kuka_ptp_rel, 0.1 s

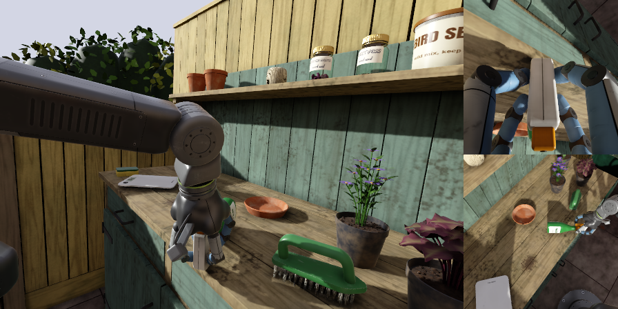R joints -57 -61 -98 93 137 -67 83, 273 -466 37, 37 10 -92, 47 84 28, 37, tips 0 -23 146, 25 1 145, 2 30 146, -28 -1 145. Camera -82 -673 288, 90 41 -14, 42 -90 6

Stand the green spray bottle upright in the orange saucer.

PTP_REL {A1 -1.46, A2 1.09, A3 -0.38, A4 -1.12, A5 -0.18, A6 -1.63, A7 0.57}
GRIP(21.8)
SET_index({index_x 0.0, index_y -1.5, index_z 0.3})
